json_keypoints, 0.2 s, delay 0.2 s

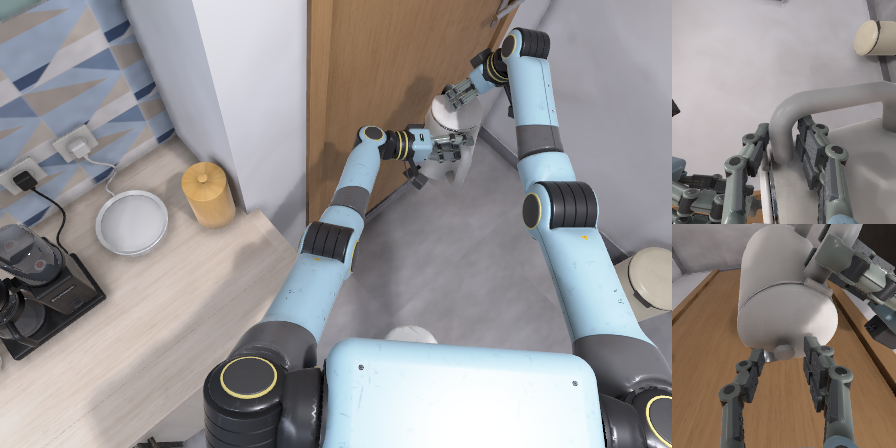R 726 -115 321, 23 24 -94, -65 76 3, 44. L 631 -138 267, 19 -97 -16, 1 16 -99, 29. Camera -2 172 1240, 39 -3 -92, 7 -100 6
{"right": {"points": [698.2, -143.7, 433.6, 746.9, -139.1, 319.5, 705.6, -90.5, 321.6]}, "left": {"points": [608.2, -21.7, 286.0, 631.0, -134.0, 242.8, 630.8, -141.9, 291.4]}}

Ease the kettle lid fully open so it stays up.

{"right": {"points": [699.0, -141.0, 426.7, 748.3, -136.5, 312.8, 707.0, -87.9, 314.7]}, "left": {"points": [606.7, -20.8, 288.6, 630.3, -135.6, 260.7, 629.6, -138.8, 280.4]}}
